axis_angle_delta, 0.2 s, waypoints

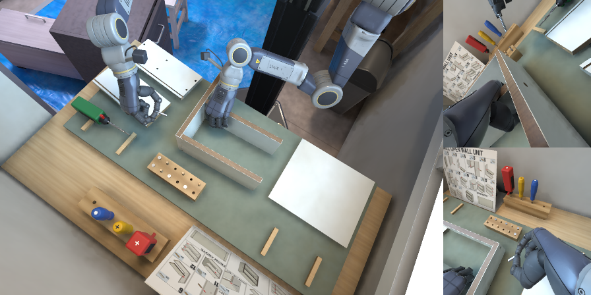R 536 -126 186, -36 48 -80, 93 13 -33, 0, tips 18 37 106, 19 55 107, 6 45 63, -10 43 56, -22 42 51. L 400 -5 70, -2 16 -99, -100 0 2, 10, tips 8 -34 123, 20 -59 125, 6 -59 125, -13 -57 122, -27 -57 109. Base. Camera 751 179 840, -33 -14 -93, -55 83 7

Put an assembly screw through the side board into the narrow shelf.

right position: -3.6 -0.2 -1.3; rotation: 0.46 0.62 -0.63 17.2; gripper: 0.1; thumb: 0.0 0.2 -0.1; index: 0.0 -0.3 -0.1; middle: 0.0 0.0 0.0; ring: 0.0 0.0 0.0; little: 0.1 0.0 0.0
left position: 0.0 0.0 -0.1; rotation: -0.11 0.62 -0.78 0.7; gripper: 0.0; thumb: 0.8 -4.7 -2.9; index: -0.1 2.8 -1.4; middle: -0.1 1.2 -0.5; ring: 0.1 0.6 -0.2; little: 0.0 0.2 -0.1
base: 0.0 -0.1 0.0
